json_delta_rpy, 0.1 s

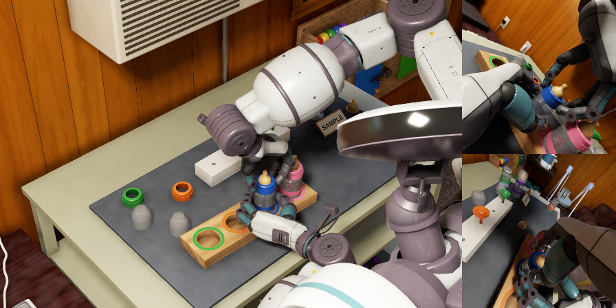R 637 -198 125, 1 -1 -100, -9 -100 1, 42, tips 22 25 153, 30 86 154, 6 88 154. L 627 -192 74, 79 -57 -22, -58 -81 0, 45, tips 22 -25 153, 29 -90 154, 6 -90 154. Base. Camera -217 691 1269, 56 -51 -66, -67 -74 1

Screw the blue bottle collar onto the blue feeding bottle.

{"right": {"grip": 0.24, "thumb": {"thumb_x": -0.9, "thumb_y": -15.0, "thumb_z": 2.0}, "index": {"index_x": -0.8, "index_y": 9.0, "index_z": 2.0}, "middle": {"middle_x": 0.8, "middle_y": 5.0, "middle_z": 1.0}}, "left": {"grip": 0.25}}
